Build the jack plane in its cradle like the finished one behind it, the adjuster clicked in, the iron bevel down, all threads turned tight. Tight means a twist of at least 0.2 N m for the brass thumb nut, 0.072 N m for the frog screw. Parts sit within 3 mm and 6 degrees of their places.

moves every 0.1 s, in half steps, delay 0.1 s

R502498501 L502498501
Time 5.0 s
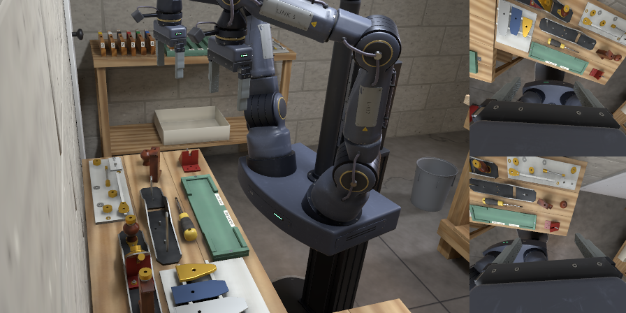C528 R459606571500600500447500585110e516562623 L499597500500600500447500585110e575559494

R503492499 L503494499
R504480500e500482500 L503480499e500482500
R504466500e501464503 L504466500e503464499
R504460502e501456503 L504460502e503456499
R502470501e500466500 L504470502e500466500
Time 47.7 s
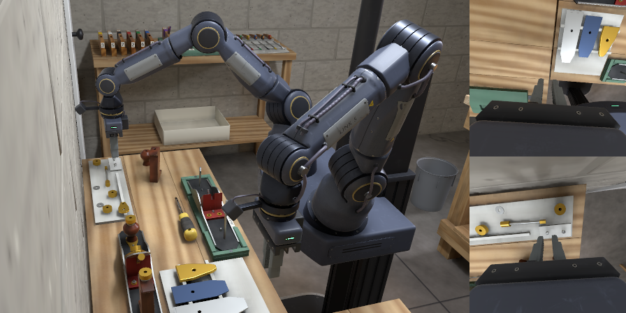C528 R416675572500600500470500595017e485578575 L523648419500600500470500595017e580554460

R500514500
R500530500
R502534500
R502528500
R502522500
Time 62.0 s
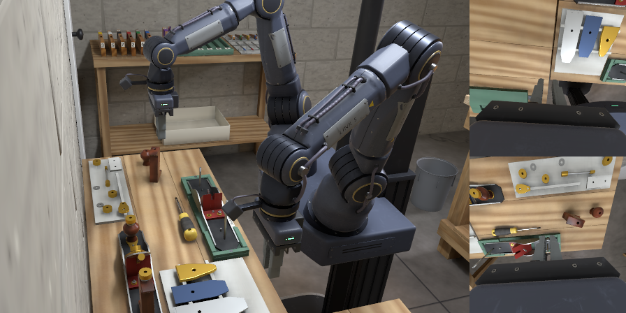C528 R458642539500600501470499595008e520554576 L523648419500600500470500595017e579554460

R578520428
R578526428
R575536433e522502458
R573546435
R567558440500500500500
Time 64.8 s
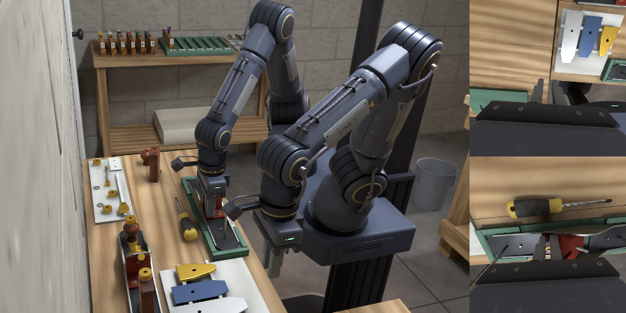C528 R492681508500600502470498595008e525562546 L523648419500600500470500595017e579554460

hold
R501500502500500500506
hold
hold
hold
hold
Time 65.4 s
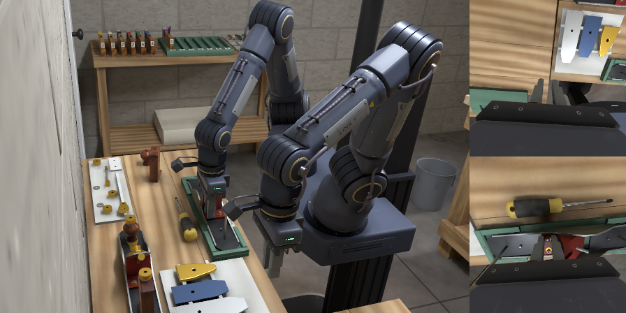C528 R492681508500600502470498595014e525563546 L523649419500600500470500595017e579554460

hold
R501486502
R500460500
R500438500
R500430502
R498434501498514500503
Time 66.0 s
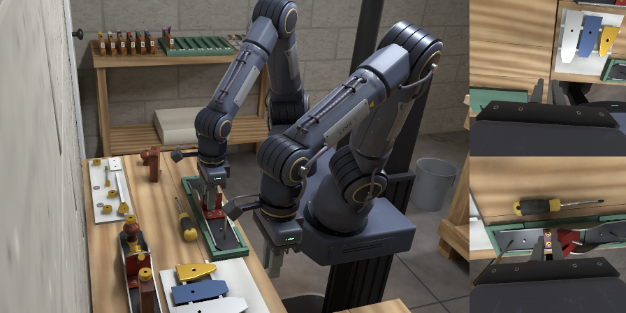C528 R492672508500600501470498595014e527560550 L523648419500600500470500595017e579554460

R490442500493542496500
R482458500487564493510
R475470500485574492500e507494512
R473480500486578491507
R472490498486576489500
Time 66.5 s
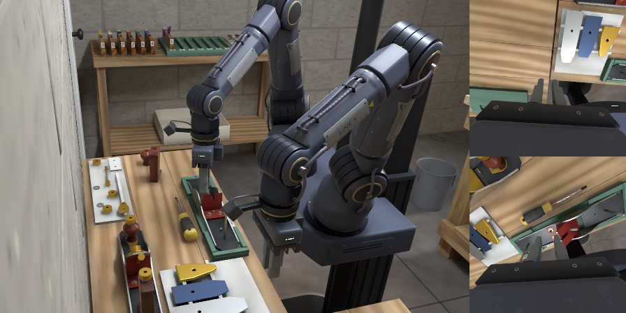C528 R487661507503600492515507599030e530556557 L523648419500600500470500595017e579554460

R469504499487576485506
R469516499488576483500
R471528499488576481504
R475538500489574479500
R479548501490570479500
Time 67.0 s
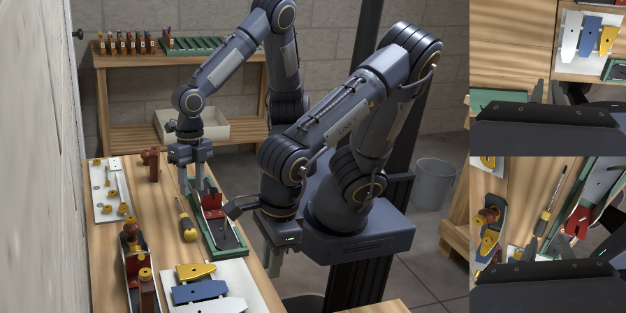C528 R480664506508597478576509564041e526558555 L523648419500600500470500595017e579554460

R485550501492560480500
R494540501493544484500
R498520500
hold
R501498502500500500500
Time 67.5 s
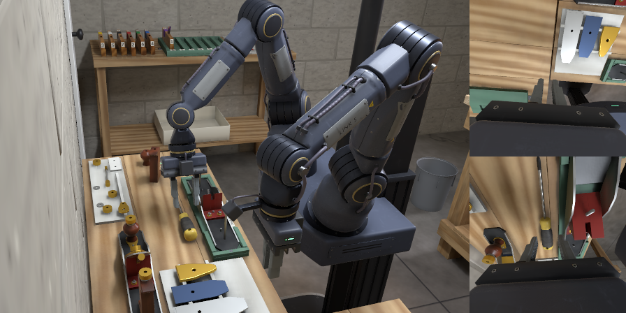C528 R477674506510595469595500531041e519562551 L523648419500600500470500595017e579554460

hold
hold
R500516502500500502494
R498532501500502502500
R498542501500502500500
R498540501
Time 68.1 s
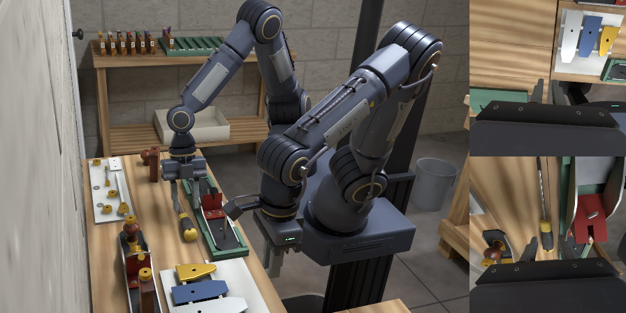C528 R476677506509595470595500530036e517563550 L523648419500600500470500595017e579554460

R500538502
R501534502
R501520502
hold
hold
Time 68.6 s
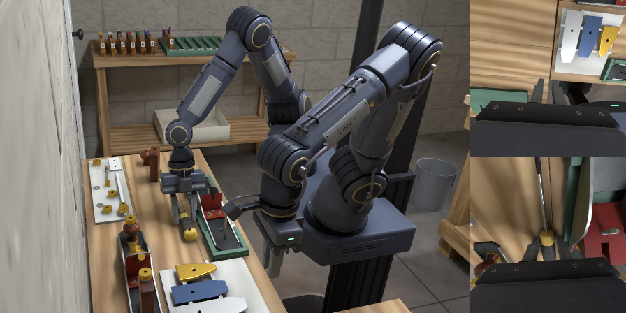C528 R476686506510595470596500529035e512568547 L523648419500600500470500595017e579554460

R501498502500500500465
hold
hold
hold
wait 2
R501476502e516490500 L490488526507500504500
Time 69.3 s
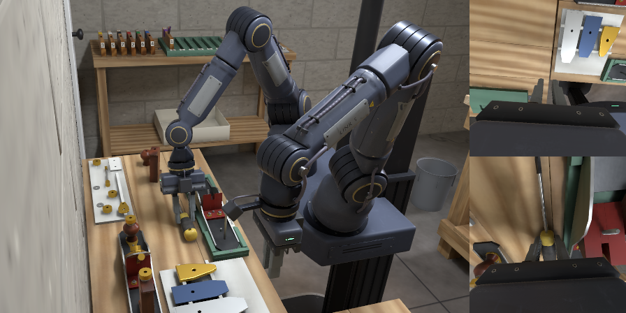C528 R476686506510595470596500530027e512568547 L523648419500600500470500595017e579554460

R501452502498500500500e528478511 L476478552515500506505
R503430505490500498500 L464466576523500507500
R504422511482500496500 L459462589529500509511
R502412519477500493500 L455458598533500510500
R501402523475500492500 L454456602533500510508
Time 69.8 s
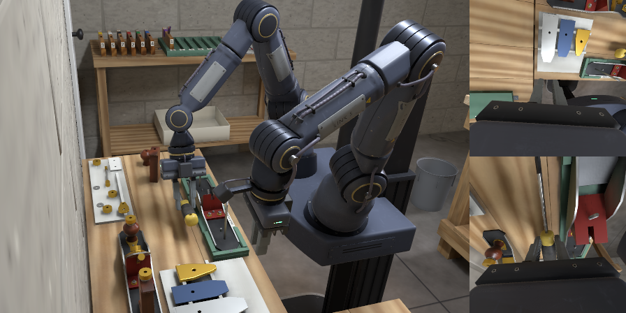C528 R476674506511593464596500529027e516562554 L516643432495599515470484594025e581554461

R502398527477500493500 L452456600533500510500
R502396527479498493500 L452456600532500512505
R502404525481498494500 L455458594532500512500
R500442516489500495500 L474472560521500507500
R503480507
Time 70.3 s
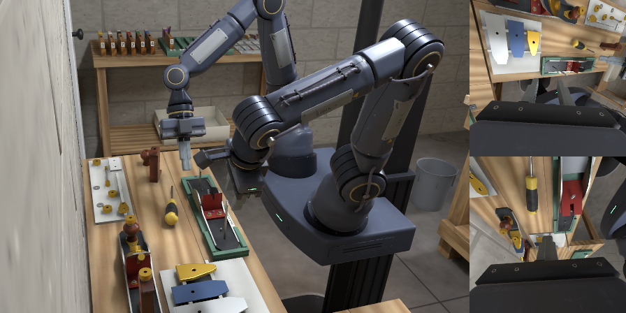C528 R476648512517583446595500530000e521554576 L504632457487590542473456586038e580554461

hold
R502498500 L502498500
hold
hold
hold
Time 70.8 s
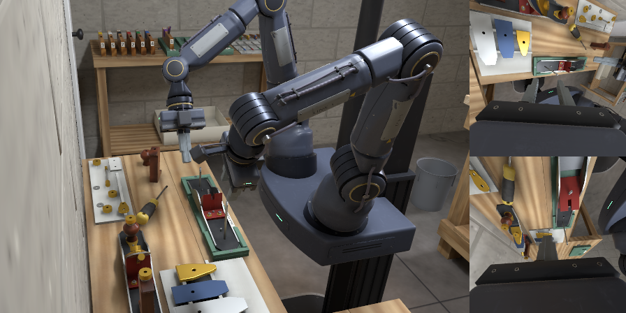C528 R476646513518582445595499530000e522553578 L502630460486588546474452584038e580554461

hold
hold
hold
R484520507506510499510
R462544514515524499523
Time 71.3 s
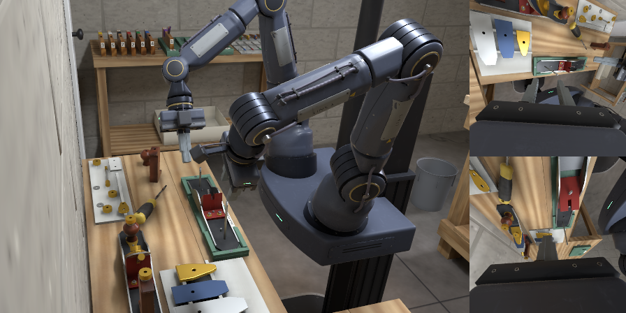C528 R476646513518582445595499530000e522553578 L502630460486588546474452584038e580554461

R440566519523536499500
R427578522527544500537
R422584525526548502500
R424582525524548503500
R438566520518540504500
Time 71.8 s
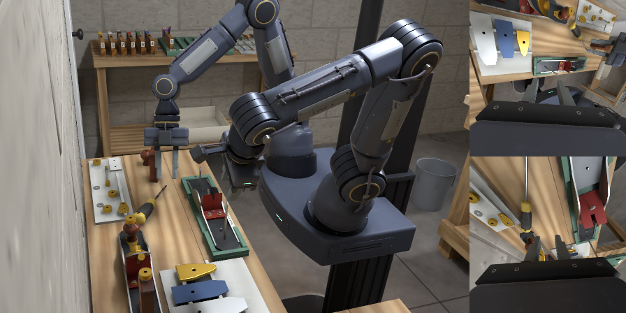C528 R461663518503591459600496498036e515559563 L502631460486588545474452584038e580554461

R453550516513532505500
R475526511507518504500
hold
R501498502
hold
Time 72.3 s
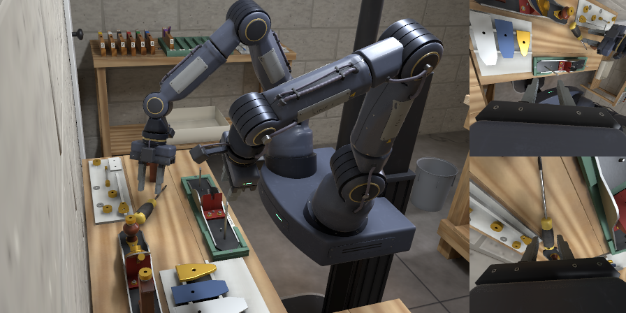C528 R451674521492595469597500475037e511565553 L502631460486588545474452584038e580554461

hold
hold
R500516500
R500532500
R500542502
R501540502
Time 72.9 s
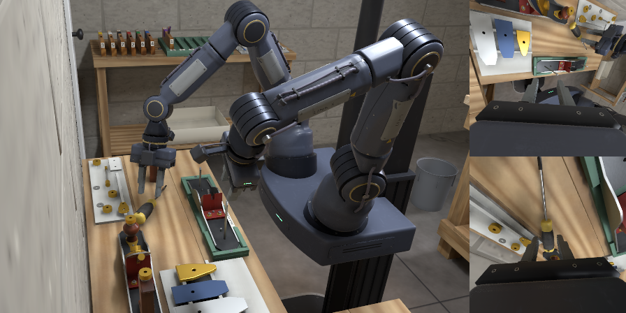C528 R450677520492595469597500475037e509566552 L502630460486588545474452584038e580554461

R501538502
R502534500
R501520502
R501506502
hold
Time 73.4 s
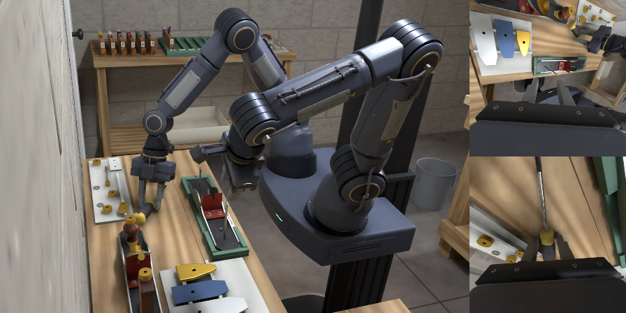C528 R450686520492595469597500475037e504570551 L502631460486588545474452584038e580554461

R502498500500500500463
hold
hold
hold
hold
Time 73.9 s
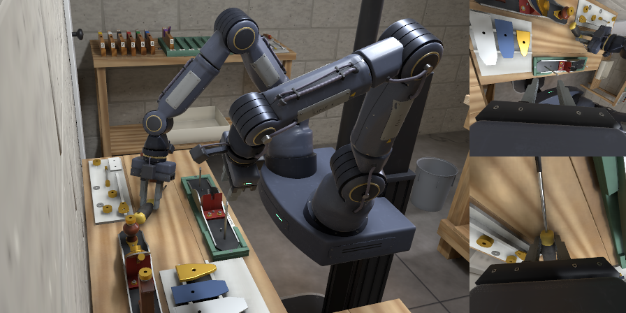C528 R450686520492595469597500475028e504570551 L502630460486588546474452584038e580554461

hold
R501476502 L490490524508500502500
R503450503498498500500 L478478548515500506504
R515426499490488498500 L466466574523500507500
R528418496482478496500e526462549 L461460587527500508508
R540408497479474495500e530460565 L455456598531500509500
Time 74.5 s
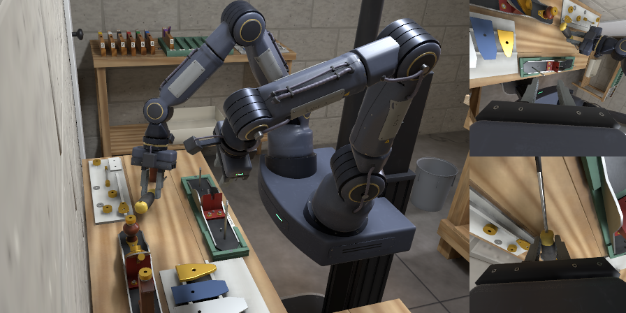C528 R452675520495593464598498481028e508566554 L497626470483581556476442577038e579554461

R546404496479472495500e535460570 L455454598532500512510
R550402495478474497500 L455454596532500512500
R552400496478476497500 L458456591530500511500
R552400496478478497500 L466464574525500508500
R552400496478478499500 L475472556519500506500
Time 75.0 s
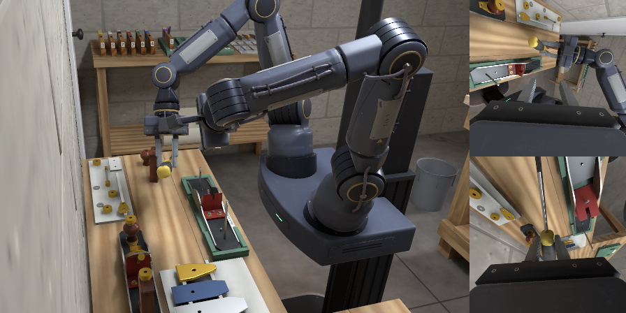C528 R464651519508585447600494504028e517556573 L485615494477562575482421559048e573554461

R550404495475476500500 L487484530512500503500
R548408495473476502500
R538424495469476501500
R530446497471478501500
R515470497479486501500
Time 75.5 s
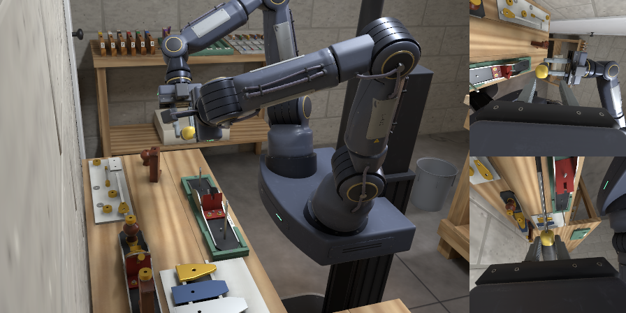C528 R476628518520570431597498526028e526552590 L482612500476556579483417553048e570554462

R506488499492494500500 L502498500
hold
R502500500
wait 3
R504500501 L501500502
hold
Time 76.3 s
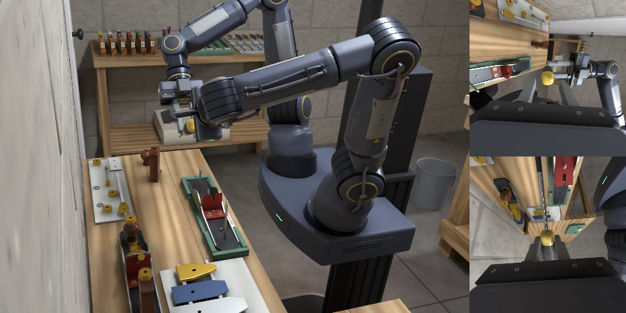C528 R477626517523566428595500530028e526552592 L482612500476556579483417553048e570554462

hold
hold
L496512518500498502500
L490524533
L490530545
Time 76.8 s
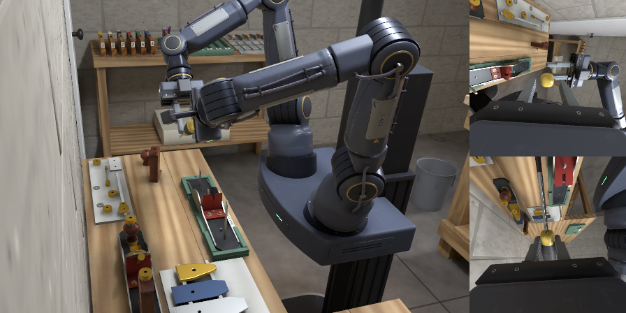C528 R477626517523566428595500530028e526552592 L481614502475556579483417553048e570554462

L487530546
L490528545
L489524537
L495514523
L500504508
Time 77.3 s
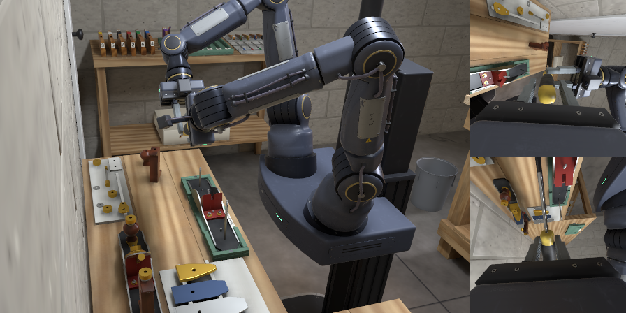C528 R477626517523566428595500530028e526552592 L478621512475556579483417553048e564555463

hold
L502498499500500500460
L502500500500500500460
L502500500500500500460
hold
L502498500500500500460
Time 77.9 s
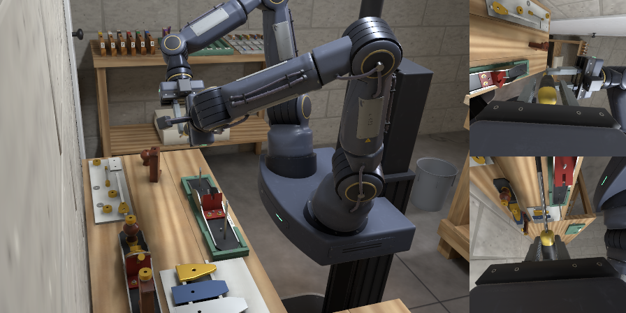C528 R477626517523566428595500530028e526552592 L478622513475556579483417553042e563555463

L502498500500500500471
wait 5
R502500500500500500518
hold
hold
hold
hold
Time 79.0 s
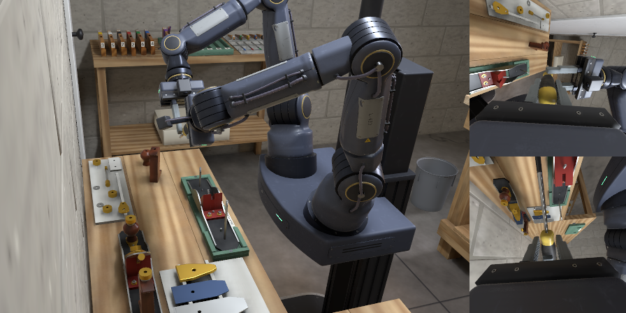C528 R477626517523566428595500530040e526552592 L478622513475556579483417553029e563555463

hold
R500490510
R494474527
R490466543 L508496500495488485500
R489468549501500502500 L518490500486468456500e526486529
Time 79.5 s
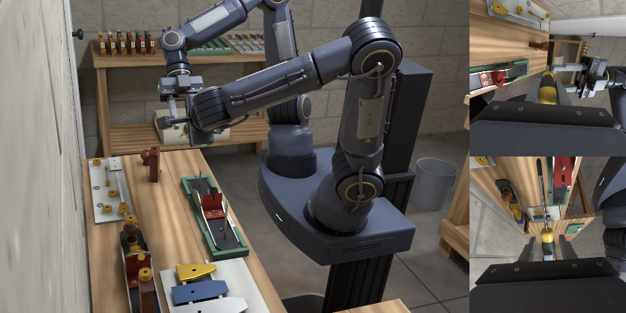C528 R476623521523566428595500530046e526552593 L478622513475556579482417553029e563555463

R487476556503500503500 L529486501480452436500e534482541
R483496572512500503500 L533486499475442431500e531486536
R481518582519500505500 L531494497475436432500e520492527
R480530588521500507500 L532500495472428436500
R481534592521500507500 L534506496468424441500
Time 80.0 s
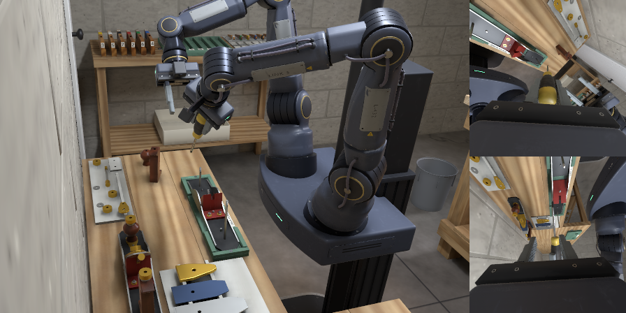C528 R471622538521573435595500530046e529552599 L485620512482582554421455542029e570551470

R480538596523500507500 L536512496465416447500
R478538593523500507500 L538520496463410454500
R481532582521500505500 L538532495460404462500
R487522565518500504500 L538540495456404467500
R493512539 L534550496466426478500
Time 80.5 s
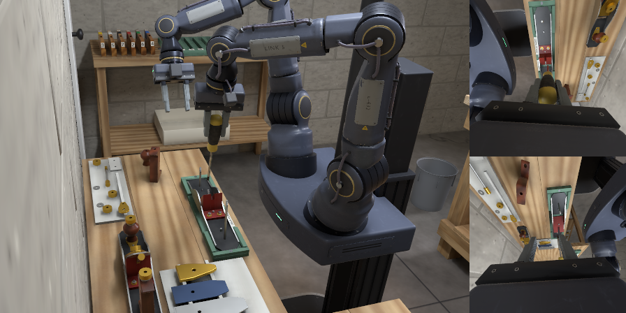C528 R465631561516585449595500530046e528553601 L494625511494599514403498475029e571550479

L525554498481460492500
R502500500502500500500 L517542498494484499500
L509518498498496500500
hold
R502498499
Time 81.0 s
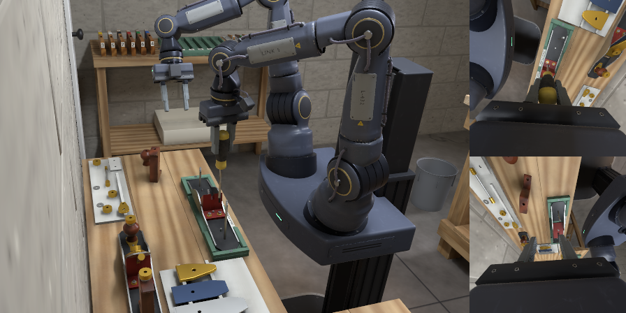C528 R464632565515587452595500530046e528553601 L498635510500600500414500450029e568550486

hold
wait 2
R503496497 L502498499
hold
hold
L502498499
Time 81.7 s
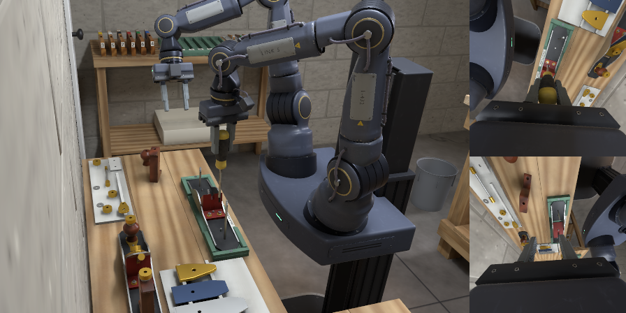C528 R464632564515587452595500530046e528553601 L498635510500600500413500450029e568550486

hold
L502502499500504500500
L504514499500516500500
L505526497500528500500
L505528497500526500500
L505526497500520500500
L504520499
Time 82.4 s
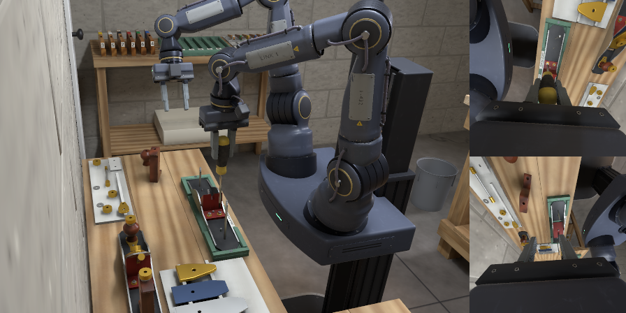C528 R464632564515587452595500530046e528553601 L498639510500600500407500463029e566550486

L502514499
L502508500
hold
hold
L502502499498546500500
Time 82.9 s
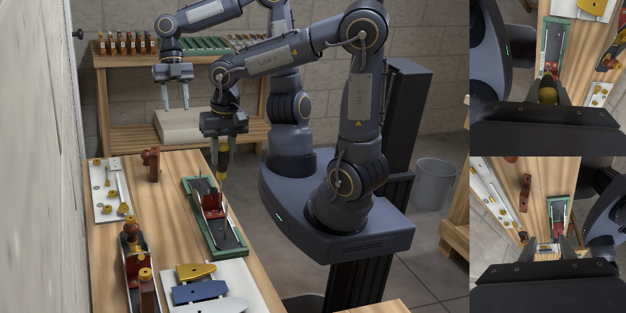C528 R465632564515587452595500530046e528553601 L498642510500600500405500467029e565550487

L500502498498592500500e494502490
Re500498492 L500500498500610500500
L502500499500614502500
L502500499500614502500
L502500499500614502500
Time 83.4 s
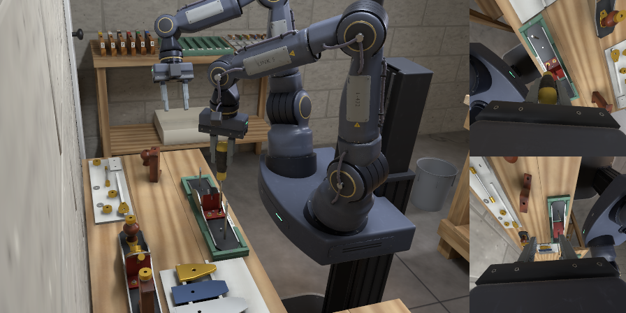C528 R464632564515586452595500530046e528552600 L498643510500600500407500537029e564550484

L500500498500614502500
L502500500500616502500
L502500500500616502500
L502500500500614502500
L502500500500614502500
